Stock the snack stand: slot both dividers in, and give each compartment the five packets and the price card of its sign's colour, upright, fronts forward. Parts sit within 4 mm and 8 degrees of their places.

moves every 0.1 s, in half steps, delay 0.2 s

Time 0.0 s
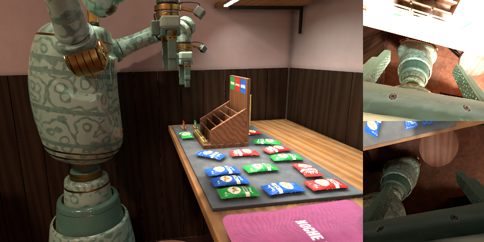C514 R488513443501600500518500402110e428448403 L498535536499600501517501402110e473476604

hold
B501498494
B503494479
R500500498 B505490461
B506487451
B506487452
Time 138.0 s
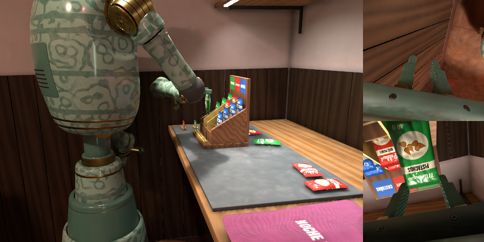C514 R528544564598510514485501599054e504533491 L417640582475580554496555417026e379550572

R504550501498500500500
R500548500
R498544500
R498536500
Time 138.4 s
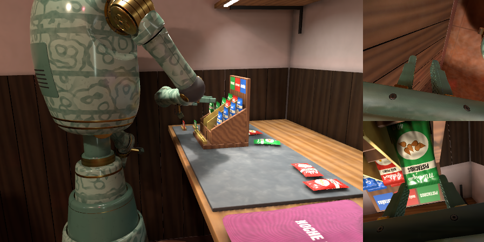C514 R532555565599509514486503599054e504533492 L417640582475580554496555417026e379550572

R498520500
hold
R500500500
hold
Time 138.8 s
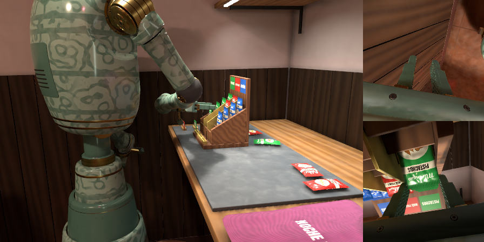C514 R532561565599509514486503599054e502534493 L417640582475580554496555417026e379550572

R500500500500500500504
hold
hold
hold
hold
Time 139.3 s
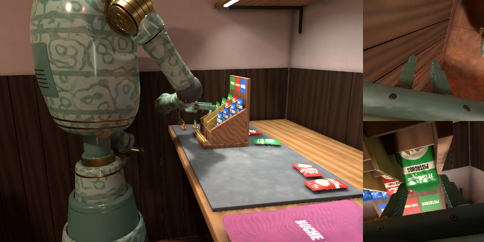C514 R532561565599509514486503599058e502534493 L417640582475580554496555417026e379550572

hold
R488490498
R473482493
R458472487502502502500
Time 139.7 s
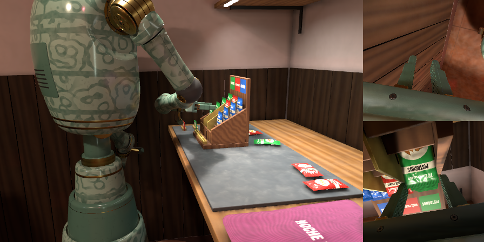C514 R532561565599509514486503599058e502534493 L417640582475580554496555417026e379550572

R457468479505504505500
R476464457512508515500e493518465
R501464429519514522500
R527468402526524529500
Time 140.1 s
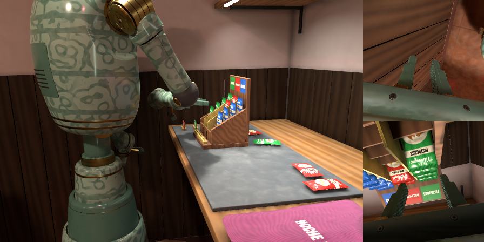C514 R524556562598512513487500599058e499537491 L417640582475580554496555417026e379550572

R546474387533530534500
R559482379537536537500
R564490377539540537500e488512411
R565500379541546535500e482510424
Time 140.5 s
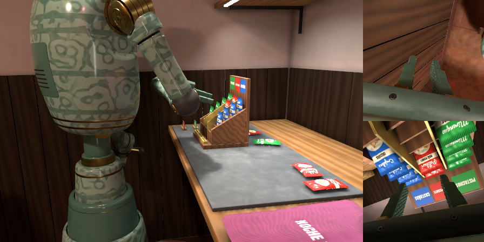C514 R528550545595530503502483598058e499541475 L417640582475580554496555417026e379550572

R565508379543550535500e475510433
R563518381545556534500e468510444
R563524381547560534500
R561530383546564530500
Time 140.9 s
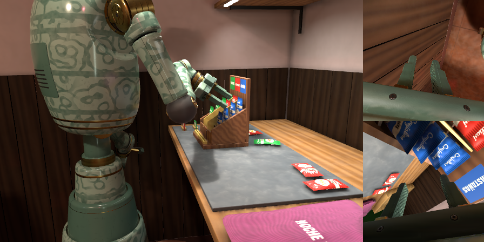C514 R543550517580558487543458580058e496543458 L417640582475580554496555417026e379550572

R559536383546568528500
R556538386546570524500
R555538384545574522500e488504500
R554538386543574519500e503500504
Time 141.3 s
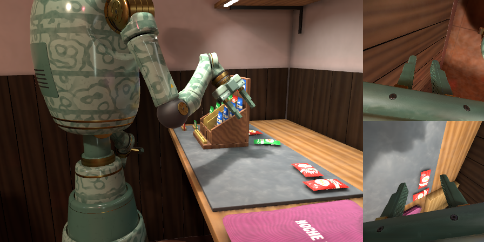C514 R556556493557579478580452535058e489545451 L417640582475580554496555417026e379550572

R556540386541576517500e513498508
R554538388538576515500e523494509
R552536388536576513500
R552534386534578514500
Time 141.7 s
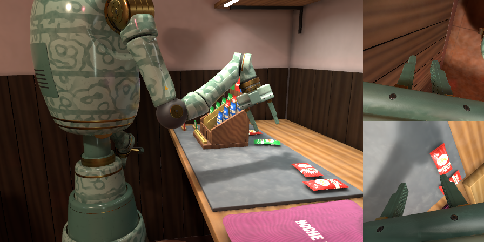C514 R567565469534592481589462476058e488546451 L417640582475580554496555417026e379550572

R552536386532578514500
R552538388530580514500
R547538395526580515500
R539538410520572514500
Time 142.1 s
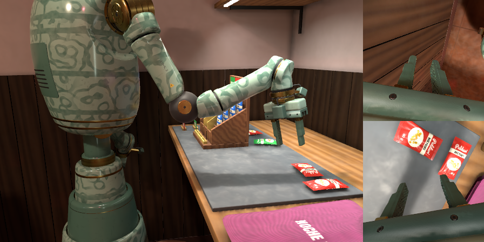C514 R576571449518598489568480430058e498541452 L417640582475580554496555417026e378550572

R529536432514562512500
R519530457508544511500
R509522479503528508500
R503512492501514504500
